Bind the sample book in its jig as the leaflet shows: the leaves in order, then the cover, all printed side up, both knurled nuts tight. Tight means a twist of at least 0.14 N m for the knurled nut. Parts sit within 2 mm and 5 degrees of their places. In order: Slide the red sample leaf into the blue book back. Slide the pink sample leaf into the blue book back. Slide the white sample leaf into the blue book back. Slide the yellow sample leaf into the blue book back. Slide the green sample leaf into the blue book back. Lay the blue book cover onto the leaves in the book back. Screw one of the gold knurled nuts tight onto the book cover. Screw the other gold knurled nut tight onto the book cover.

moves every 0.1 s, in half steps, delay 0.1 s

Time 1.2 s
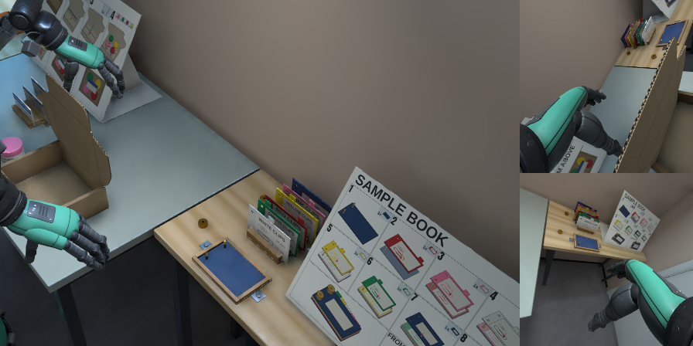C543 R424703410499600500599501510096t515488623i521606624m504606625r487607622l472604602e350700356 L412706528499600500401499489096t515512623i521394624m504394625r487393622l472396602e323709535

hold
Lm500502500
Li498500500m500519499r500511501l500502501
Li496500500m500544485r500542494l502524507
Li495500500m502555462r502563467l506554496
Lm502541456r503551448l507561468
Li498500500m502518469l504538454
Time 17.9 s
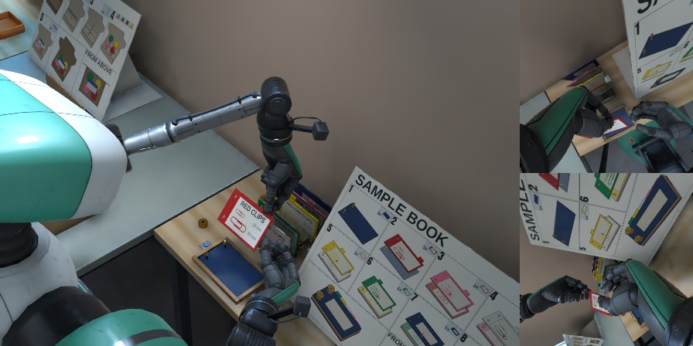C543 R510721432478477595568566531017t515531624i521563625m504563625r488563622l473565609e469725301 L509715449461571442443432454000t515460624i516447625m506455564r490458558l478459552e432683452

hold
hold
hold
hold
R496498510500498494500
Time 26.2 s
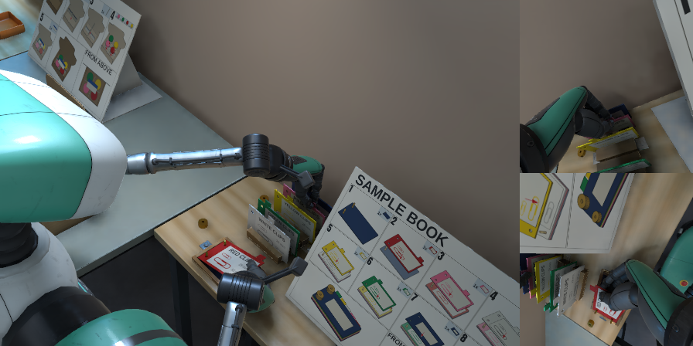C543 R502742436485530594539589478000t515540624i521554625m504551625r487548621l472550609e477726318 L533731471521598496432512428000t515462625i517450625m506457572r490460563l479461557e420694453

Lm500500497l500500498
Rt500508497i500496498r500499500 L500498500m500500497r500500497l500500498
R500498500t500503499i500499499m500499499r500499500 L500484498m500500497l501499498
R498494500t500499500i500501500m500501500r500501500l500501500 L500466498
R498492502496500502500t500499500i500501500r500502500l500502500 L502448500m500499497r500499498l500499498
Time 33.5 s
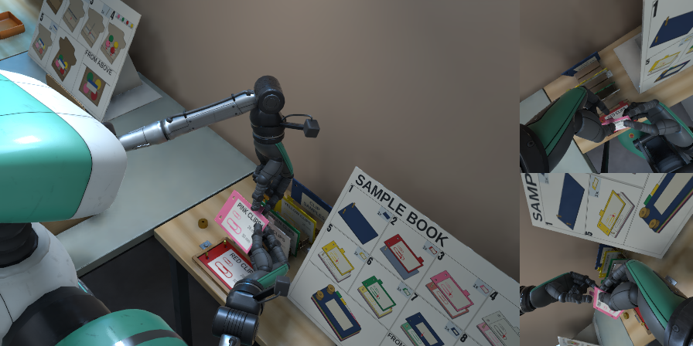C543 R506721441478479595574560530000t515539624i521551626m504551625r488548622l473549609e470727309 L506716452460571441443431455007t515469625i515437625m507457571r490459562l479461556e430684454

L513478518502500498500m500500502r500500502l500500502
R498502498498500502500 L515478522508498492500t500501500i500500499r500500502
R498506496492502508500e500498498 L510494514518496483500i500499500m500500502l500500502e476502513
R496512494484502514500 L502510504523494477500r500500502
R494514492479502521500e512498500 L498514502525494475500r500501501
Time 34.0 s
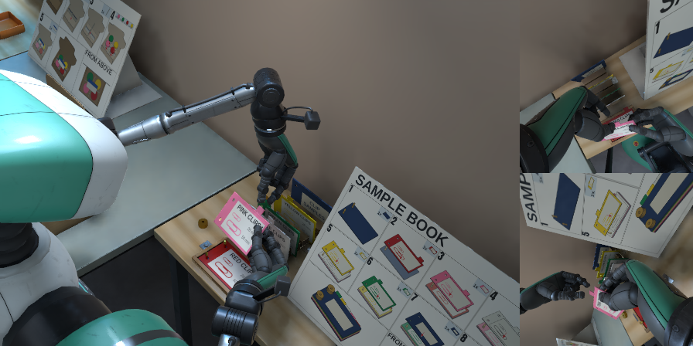C543 R505722441480482596572564527000t515539624i521551626m504551625r488548622l473549609e470726309 L509714456467578447439439449006t515469625i515438625m507456574r490459565l478461558e429682455

R494518490475502523500e522500499 L498516500525494475500l501500501
R494518490473502523500e532498501 L500516500525496473500
R494520492473502525500e530498507 L502518500525496473500
R494518492473504525500e520498513 L500516500525494473500
R494520492473504525500 L500518500525494475500
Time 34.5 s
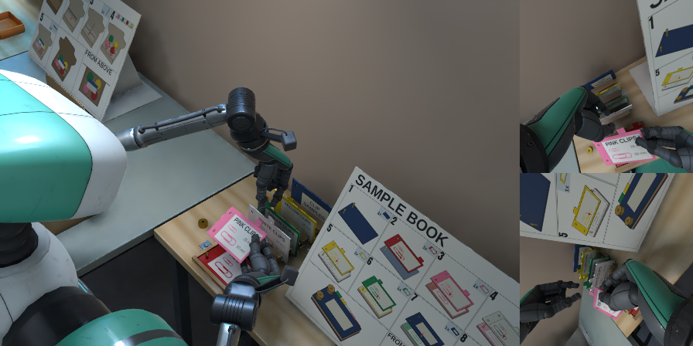C543 R504728438484503599556583507000t515539624i521551626m504551625r488548622l473549609e476726310 L510719457491594467431471434007t515469625i515437626m507456574r490460566l479461559e415691458

R494518492473502523500 L500518500525494475500
R496520492475502523500 L500518500525494475500
R496520492475502523500 L500518500525494473500
R496518492477502521500 L500516498523496477500
R496512494480502517500 L500512498517496481500
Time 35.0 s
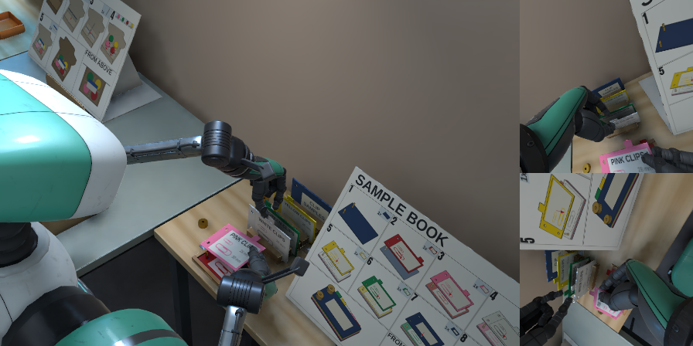C543 R503734436484521596538591486000t515539624i521551626m504551625r488548622l473549609e477726316 L510723458514598489431502428007t515469625i515437626m507456574r490460566l479461559e404697457

R498508496486502512500 L500508500512498488500
R498504500494500506500
R500500500 L500500500
hold
hold
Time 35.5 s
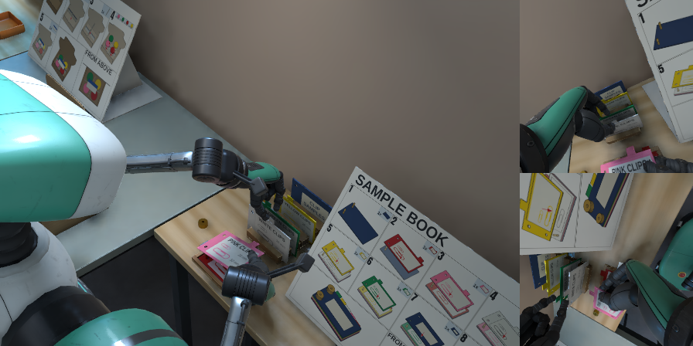C543 R502735435483526595533592480000t515539624i521551626m504551625r488548622l473549609e477726318 L511724458519598494432509427007t515469625i515437626m507456574r490460566l479461559e402698457

hold
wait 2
R502508500500498502500e518498491 L500512500
R504516500500496502500e526496487 L500524500
R504516498e526496487 L500532500
R502510498e520496489 L500528500
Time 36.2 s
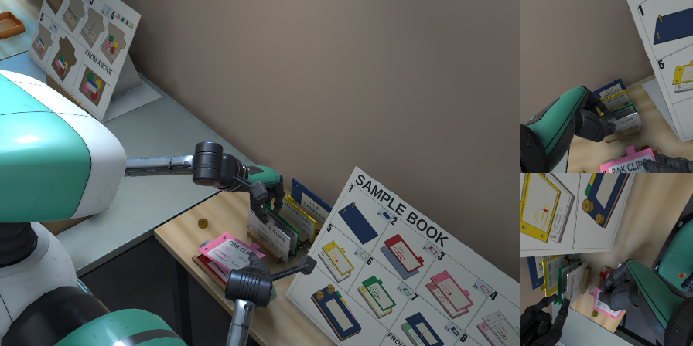C543 R503738435482526595532593481000t515539624i521551626m504551625r488548622l473549609e481725317 L511728458519598494432509427007t515469625i515437626m507456574r490460566l479461559e401699456

R500508500e512498492 L500518500
R500510500 Lt500496500i500504500
R498512500 Lt500494500i500506500
R498512498 Lt500494500i501506500
R498512500 Lt500494500i501506500
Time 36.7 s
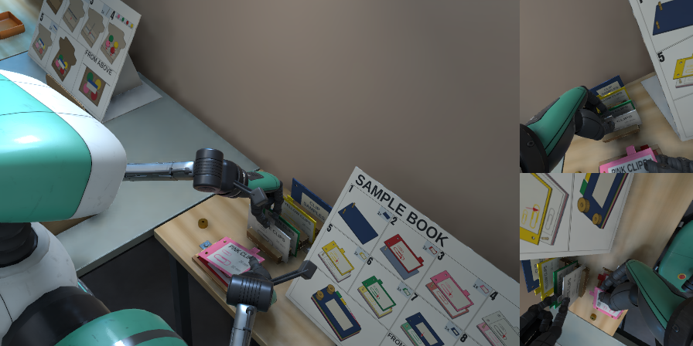C543 R503740435482526595532593481000t515539624i521551626m504551625r488548622l473549609e482725315 L511731458519598494432509428000t515464625i516442626m507456574r490460566l479461559e401700455

R500512500500502500500 Lt500495500i501506500
Lt500495500i501506500
R498502498 Lt501496498i501506498
Lt501492497i501509497m500500497r500500498l500500498
Li501508497r500500497
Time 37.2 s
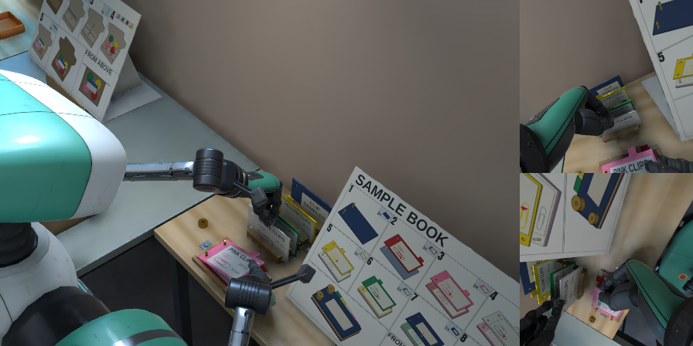C543 R503742435483526595532593481000t515539624i521551626m504551625r488548622l473549609e481725315 L511731458519598494432509427000t515460624i517447626m507456573r490460566l479461559e401700455

Lt500491497m500500497r500500497l501500497
Lm500500497r500500497
Ri499491497r500497498 Lm500500497r500500497l501500498
Lt501492498m500500497r500500497l500500498
Rt501510497i499493498r500498499 L500496500
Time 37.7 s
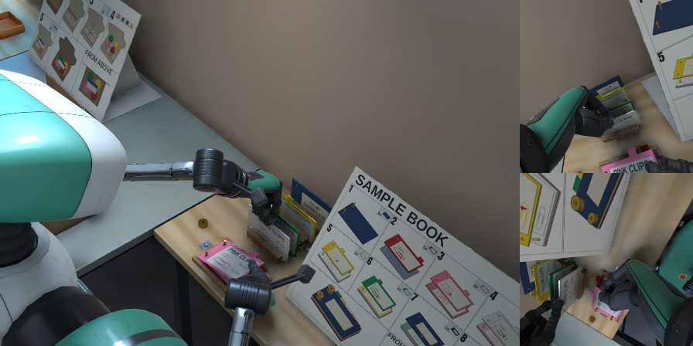C543 R503742435483526595532593481000t515539624i521552626m504551625r487548622l473549609e481725315 L511731458519598494432509427000t515460624i516447626m507456568r490460561l479461556e401700455

R500496502t500503499i500498499m500499500r501500500 L500488500m500500497r500499498l500499498
R500494502t500499500i500501500m500501500r500501501 L500476500
R498492502496500502500t500499500i500503501m500502500r500502500l500502500 L500464500
R498492502490500502500t500499499i500504500m500503500r500503500l500503500 L500458498m500499499r499499498l500499499
R500492504482498503500t500499499i500507501m500503500r500503500l500504500 L498454498496500502500
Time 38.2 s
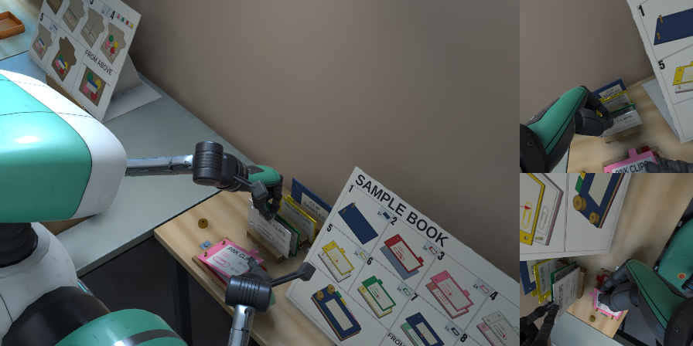C543 R503741435482528594531592478001t515536625i521552626m504552625r487550622l473551609e482725317 L511724458519598494432509427000t515459625i516447626m507456565r490459559l479459553e402698456

R502494506476498503500t500495499i500508499m500507500r500507500l500506500 L498458500492500506500e514478514
R502494506472498503500t500493500i500513499m500509500r501510500l500513500 L496470500488502512500
R502494504474498503500t500495501i500509499m500508501r501508499l500511500 L496486500486504514500
R508500494482500503500t500499501i500505500r500508500l500508500 L494494500484504516500
R516508484t500501500 L496496500484504516500
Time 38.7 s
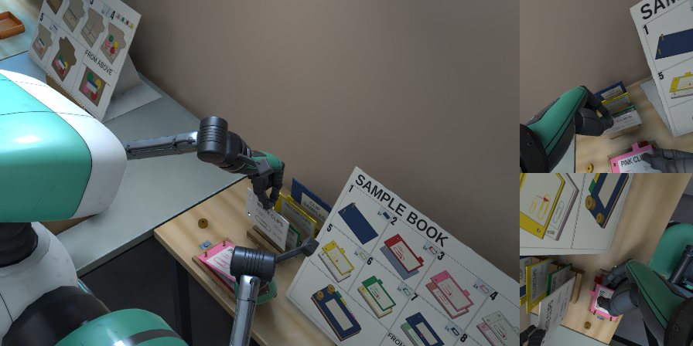C543 R503741436480546586530587460018t515530625i521564626m504562625r488561621l473564609e486724327 L509718458509598484430495428000t515459625i516447626m507455565r490459558l478459553e406694459

R521508475 L494496500484504516500
R523502473 L496496500484504516500
R519496477506498496500e511500470 L496496500484504516500
R514492486512498494500e507500464 L494498500484504516500
R508484492522498487500 L494498500484502516500
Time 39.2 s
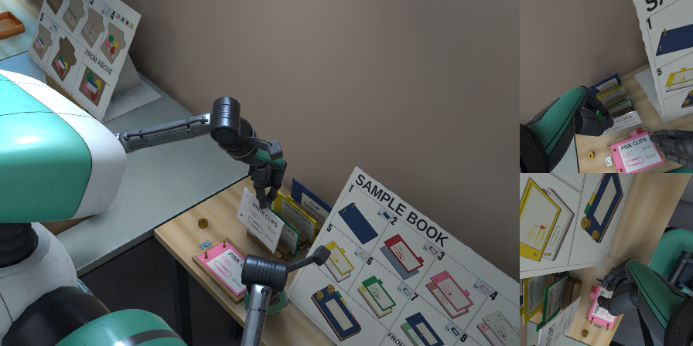C543 R508741430481544588532587463017t515531624i521563626m504563625r488564622l473565609e488724320 L508718458494595471430475433000t515459625i516447626m507455565r490459558l478459553e411691459

R504476496528498483500 L494496500484502514500
R504474498531498481500 L494496502484504514500
R504472500533496481500 L494498500484504516500
R502474500535496481500 L496498500484504516500
R502472500536496483500 L496498500484502516500
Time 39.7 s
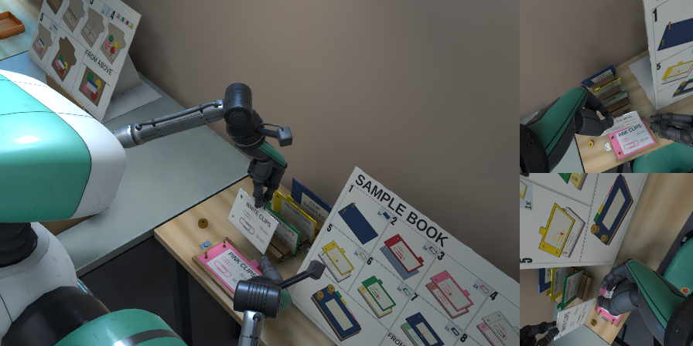C543 R509735430483524595545588485017t515531624i521563626m504563625r488564622l473565609e485724311 L506717457482589459433458439000t515459625i516447626m507455565r490459558l478459553e416689458

R504474500534498483500 L496498500482502517500
R504472500533498481500e489496462 L494498500484504516500
R502474500533498481500e491494466 L494498500484504516500
R502474502533496481500 L494498502484504514500
R504474502533496481500 L496500500484504514500
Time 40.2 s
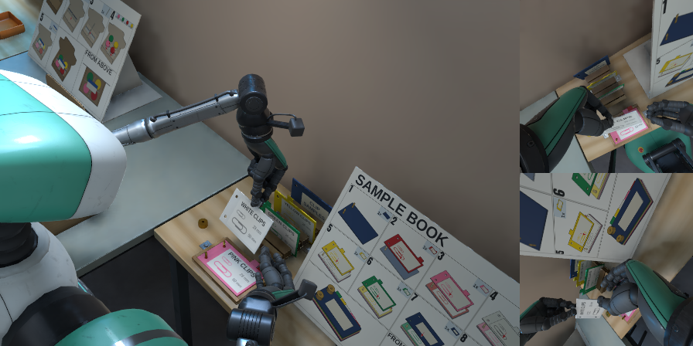C543 R510726431482496598560579515017t515531624i521563626m504563625r488564622l473565609e481723300 L504716457467578446439439449000t515459625i516447626m507455565r490459558l478459553e423685457

R504474502534498483500 L496500500488502512500
R502478500528498485500 L498498498490502510500
R502484500520498489500 L498498500494502506500
R500492500512500494500 L498498500496502504500
hold
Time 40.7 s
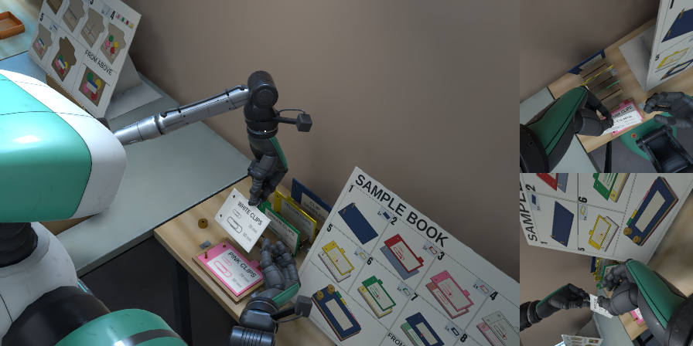C543 R511721431478477595568567531017t515531624i521563626m504563625r488564622l473565609e480723297 L503716457460570441443431456000t515459625i516447626m507455565r490459558l478459553e427683456

R500500500
L500500500
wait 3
R494498510502500494500
R487498522504502488500
R481498533504502488500
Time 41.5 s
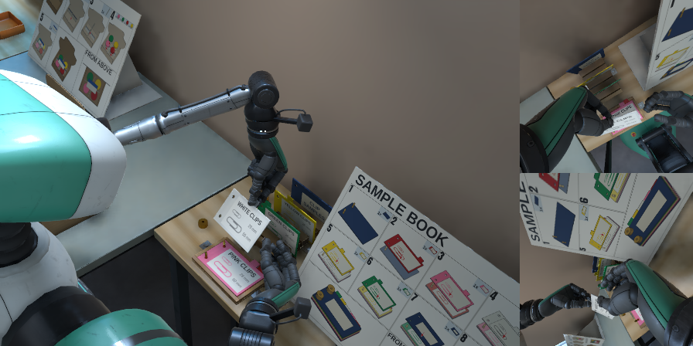C543 R510721432478477595570564532017t515531624i521563626m504563625r488564622l473565609e478724300 L503716457460570441443431456000t515459625i516447626m507455565r490459558l478459553e427683456

R481498537502502492500
R483498537500502494500
R485500530 Lt502492497r500499499
R491500518
hold
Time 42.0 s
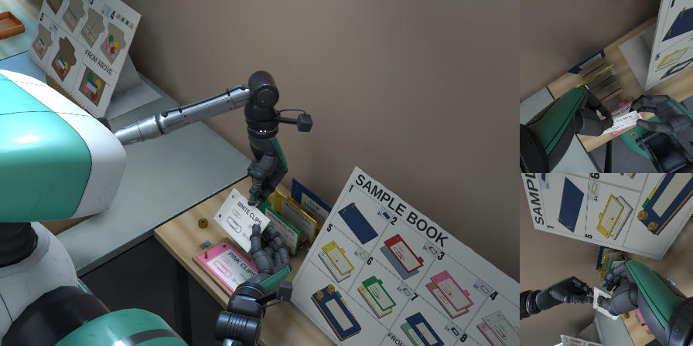C543 R506721440478477595574560532017t515531624i521563626m504563625r488564622l473565609e473726307 L503716457460570441443431456000t515459625i516447626m507455565r490459558l478459553e427683456

hold
Rt500503500i500496500m500497500r500497500l500497500
Rt500505500i500494500m500495500r500495500l500494500
Rt500505500i500493500m500495500r500494500
Rt500504500i500493500m500494500r500494500l500494500
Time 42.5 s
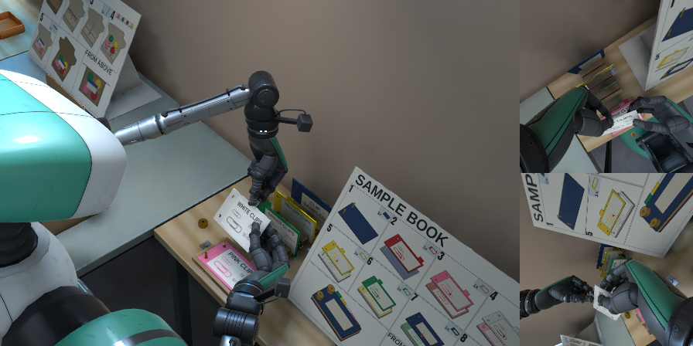C543 R506721441478477595574560532008t515535624i521558626m504558626r487559622l472560610e472726308 L503716457460570441443431456000t515459624i516447626m507455565r490458557l478459553e427683456

Rt500504500i500493500m500495500r500494500l500494500
Rt500504500i500494499m500494500r500494500l500494500
Rt500504500m500495500r500495500
R498498500t500503499i500496498m500499499r500494500l500495500
Rt501507497i500494498m500500499r500495500l500496500
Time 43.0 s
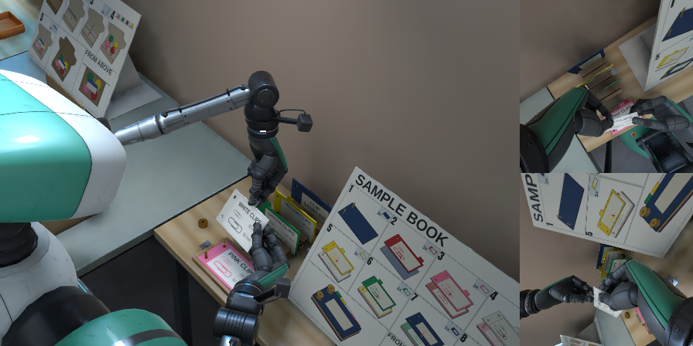C543 R506721441478477595574560531000t515538625i521553626m504552626r487551622l472552610e472726308 L503716457460570441443431456000t515460624i516447626m507455565r490458557l478459553e427683456

Rt501512495i499491497m500499498
R500500500t501513495i499491497r500497499
Ri499491497m500498499r501497498
hold
hold
